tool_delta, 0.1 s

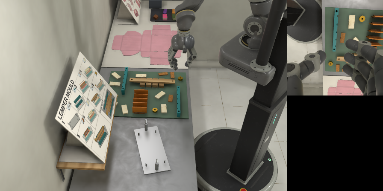R 178 966 1293, 1 100 0, -100 1 6, 36, tips 0 -31 176, 30 29 178, 0 29 178, -30 29 178. Base. Camera 1269, -1 68 74, 100 2 0

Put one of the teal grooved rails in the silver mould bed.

R500500526500500500499t500500500i500500500m500500500r500500500 B500500500
